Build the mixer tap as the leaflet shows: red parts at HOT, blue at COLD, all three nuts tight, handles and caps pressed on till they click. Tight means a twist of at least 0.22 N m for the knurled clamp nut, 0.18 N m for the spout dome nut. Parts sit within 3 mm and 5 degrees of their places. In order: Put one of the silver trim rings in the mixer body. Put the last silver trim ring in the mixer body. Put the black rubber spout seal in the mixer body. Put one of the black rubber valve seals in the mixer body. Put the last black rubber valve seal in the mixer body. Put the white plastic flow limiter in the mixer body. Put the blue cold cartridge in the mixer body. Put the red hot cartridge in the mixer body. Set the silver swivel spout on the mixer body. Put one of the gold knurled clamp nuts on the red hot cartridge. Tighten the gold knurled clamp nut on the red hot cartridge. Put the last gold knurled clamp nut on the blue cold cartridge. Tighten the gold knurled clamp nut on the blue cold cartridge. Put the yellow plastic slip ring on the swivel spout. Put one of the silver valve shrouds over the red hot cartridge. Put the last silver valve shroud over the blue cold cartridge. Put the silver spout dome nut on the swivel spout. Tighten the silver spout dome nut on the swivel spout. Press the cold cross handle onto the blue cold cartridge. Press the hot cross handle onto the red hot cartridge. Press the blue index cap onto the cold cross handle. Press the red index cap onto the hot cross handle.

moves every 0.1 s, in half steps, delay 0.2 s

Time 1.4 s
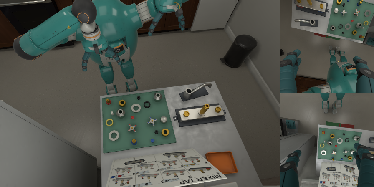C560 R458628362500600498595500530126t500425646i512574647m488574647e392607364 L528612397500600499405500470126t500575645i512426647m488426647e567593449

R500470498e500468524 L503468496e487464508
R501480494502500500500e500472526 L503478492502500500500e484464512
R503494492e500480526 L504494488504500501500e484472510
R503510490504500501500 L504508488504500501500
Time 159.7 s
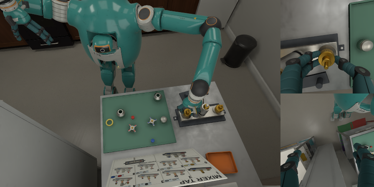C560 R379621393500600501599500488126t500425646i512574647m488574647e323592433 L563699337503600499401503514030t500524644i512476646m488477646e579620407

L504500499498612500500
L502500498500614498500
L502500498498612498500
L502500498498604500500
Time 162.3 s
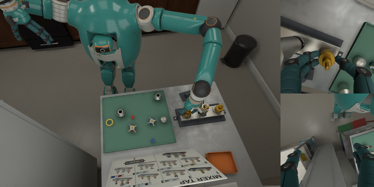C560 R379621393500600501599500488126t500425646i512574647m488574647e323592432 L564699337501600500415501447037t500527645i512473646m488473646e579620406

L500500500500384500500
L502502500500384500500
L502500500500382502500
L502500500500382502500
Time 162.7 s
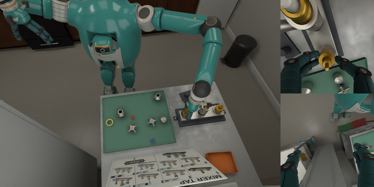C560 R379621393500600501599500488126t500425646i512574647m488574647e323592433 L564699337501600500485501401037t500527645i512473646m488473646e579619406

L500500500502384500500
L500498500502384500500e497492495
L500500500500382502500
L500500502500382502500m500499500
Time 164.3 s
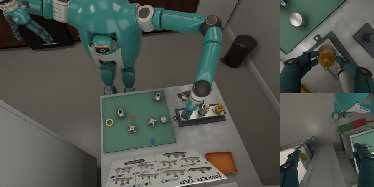C560 R379621393500600501599500488126t500425646i512574647m488574647e323592432 L564699337501600500556500583041t500529645i512472647m488471646e579618407

L500500500500532500500t500500499i500501500m500501500e498496498
L500500500500552500500t500487495i500510497m500509497
L500500500500578498500t500475490i500519494m500519494
L502500500500600498500t500467485i500526490m500525490
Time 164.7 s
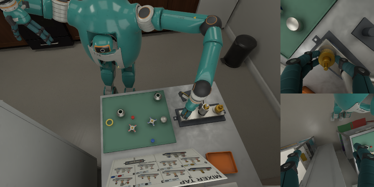C560 R379621393500600501599500488126t500425646i512574647m488574647e323592432 L564699337501600500566499575034t500526646i512475647m488475647e579618407

L500500498500610500500t500469485
L500500498500612500500i500526490m500525490
L500498500498614498500e498496498
L498498500498616498500t500470486
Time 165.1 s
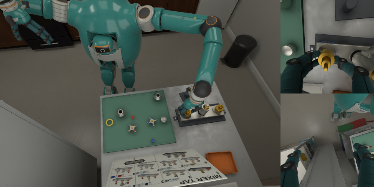C560 R379621393500600501599500488126t500425646i512574647m488574647e323592432 L564699337500600501600500507030t500523645i512476646m488476646e579618406

L498498500500614500500
L500500500500614500500
L500500500498614498500
L500498502498614498500
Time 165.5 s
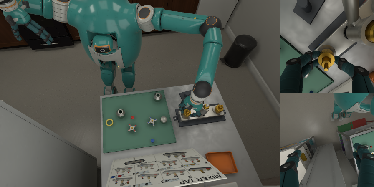C560 R379621393500600501599500488126t500425646i512574647m488574647e323592433 L564700336500600501571500430030t500523645i512476646m488476646e578618406

L500498502498614498500
L500500502500614498500
L500498502500612498500e500496502
L500498502498612500500
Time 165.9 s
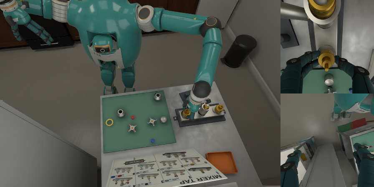C560 R379621393500600501599500488126t500425646i512574647m488574647e323592433 L564700336501600500495500400030t500523645i512476646m488477646e579619406

L502498502498612500500
L502498502498614500500
L502500500500614500500
L502500500500614500500
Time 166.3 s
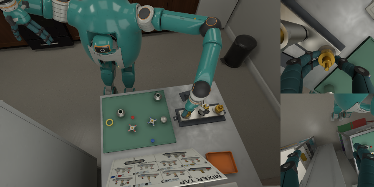C560 R379621393500600501599500488126t500425646i512574647m488574647e323592433 L563700337501600500423501437030t500523645i512476646m488477646e579619406

L502498500498612500500e500492502
L502498500498612500500
L502498500498614500500
L502498500498614500500
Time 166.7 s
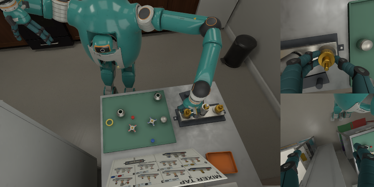C560 R379621393500600501599500488126t500425646i512574647m488574647e323592432 L563700337501600501401501516030t500523645i512476646m488477646e579620406

L502498500500612500500
L502498498500612498500
L502498498500612500500
L502498498498606500500
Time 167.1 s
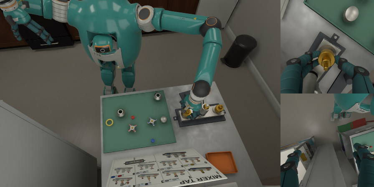C560 R379621393500600501599500488126t500425646i512574647m488574647e323592432 L564700337501600501446500584030t500523645i512476646m488477646e579620407

L502498498498568500500
L500498498500526500500
hold
hold
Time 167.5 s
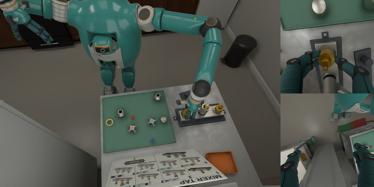C560 R379621393500600501599500488126t500425646i512574647m488574647e323592432 L564700337501600500504500600030t500523645i512476646m488477646e579621407

L500498498500498500500t500477491i500520494m500519494
L500498498500496500500t500492497i500507498m500507498
L500498498500490500500t500501500i500499500m500499500
L500500500500478500500t500502500i500498500m500498500
L500500500500440500500t500502500i500496500m500497500
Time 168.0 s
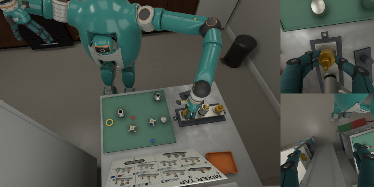C560 R379621393500600501599500488126t500425646i512574647m488574647e323592432 L564700337501600501504499600031t500524645i512476647m488476646e579621407

L498500500500404500500t500502500m500497500e498492500
L498500500500386500500i500497500
L498500500500382502500i500499500m500498500
L500502500500382502500
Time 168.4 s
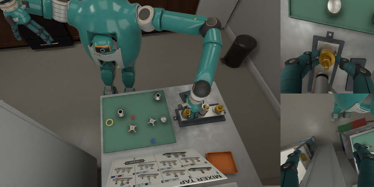C560 R379621393500600501599500488126t500425646i512574647m488574647e323592432 L564700337501600501463500593037t500528645i512473647m488474646e579620407

L500500498500384500500t500501500
L498498500502384500500
L498500500500382502500
L500500498500382502500e498494498
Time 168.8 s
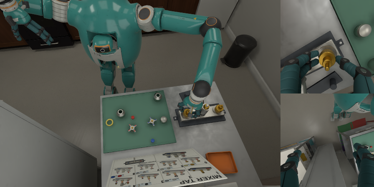C560 R379621393500600501599500488126t500425646i512574647m488574647e323592432 L564700337501600500409501542040t500528645i512471647m488472647e579620407

L502500498500382500500t500501500
L500498498500384500500
L500498500500384502500m500499500
L502500500502382502500
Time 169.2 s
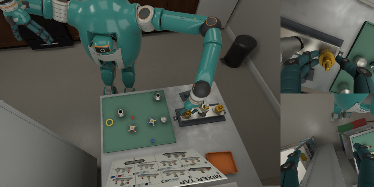C560 R379621393500600501599500488126t500425646i512574647m488574647e323592432 L564700337501600500415501448041t500529645i512471647m488472647e579619406

L502500500502384500500
L500500500500382500500
L500500500500384500500e498492500
L502500500500384502500
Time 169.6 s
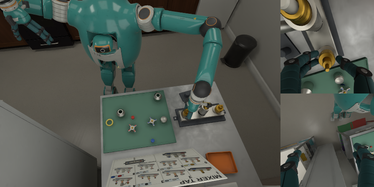C560 R379621393500600501599500488126t500425646i512574647m488574647e323592432 L564700337501600501484501401042t500530645i512471647m488471647e579619406

L502500500500382502500
L502502502502382500500
L500500500502384500500
L500500500500384502500
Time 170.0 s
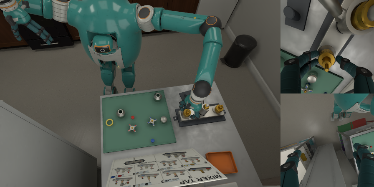C560 R379621393500600501599500488126t500425646i512574647m488574647e323592432 L564700337501600500565500424042t500530645i512471647m488471647e579618406

L500500502500384502500
L500500502500384500500
L500500500502382500500e496490497
L500500500502382502500
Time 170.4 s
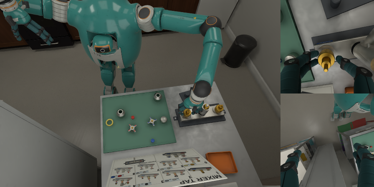C560 R379621393500600501599500488126t500425646i512574647m488574647e323592432 L564700337501600500600499501042t500530645i512471647m488471647e579619407

L500498500500392502500
L500500502500432500500
L500500502500474500500
hold
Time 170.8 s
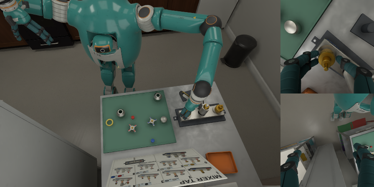C560 R379621393500600501599500488126t500425646i512574647m488574647e323592432 L564700337500600500566499575042t500530645i512471647m488471647e578617406

hold
L500500498500506500500t500496500i500504500m500504500
L500500498500516500500t500489500i500510500m500511500
L500500500500532500500t500492499i500506499m500506499
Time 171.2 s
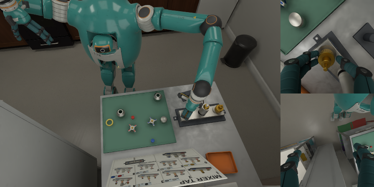C560 R379621393500600501599500488126t500425646i512574647m488574647e323592432 L564700337501600500557499582042t500530645i512471647m488471647e578617406

L500500500500552500500t500483494i500514496m500513496
L500500500500578498500t500473487i500522491m500520492
L500500500500600498500t500471486i500524491m500522492
L500500500500612500500t500470486i500526490m500524491
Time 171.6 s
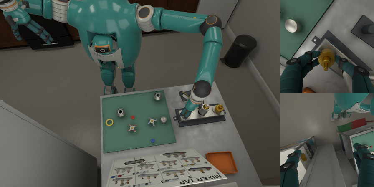C560 R379621393500600501599500488126t500425646i512574647m488574647e323592432 L564700337500600500574499567032t500525646i512475647m488476647e578618406

L500498500500612500500
L500498500498614500500
L500498500498614498500
L500498500498614498500e498496498
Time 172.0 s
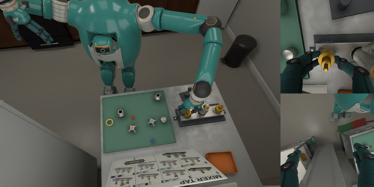C560 R379621393500600501599500488126t500425646i512574647m488574647e323592432 L564700337500600501600500495030t500523645i512476646m488476646e579619406

L500498500500614498500
L500498500500614498500
L500498500498614498500
L500498502498614500500
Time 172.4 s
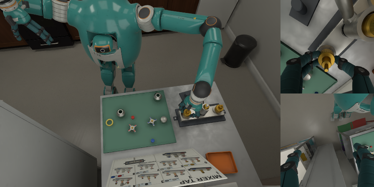C560 R379621393500600501599500488126t500425646i512574647m488574647e323592433 L564700336500600501563500423030t500523645i512476646m488476646e578619406

L502498502498614500500
L502498500498614498500
L502498500498614498500e500498500
L502498500498612500500
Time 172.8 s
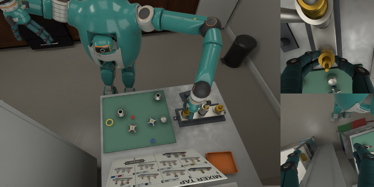C560 R379621393500600501599500488126t500425646i512574647m488574647e323592432 L563700337500600501485501401030t500524645i512476646m488477646e579620406

L502498500498612500500
L502498500498614500500
L502498500498614500500
L502498500498612500500e500498500
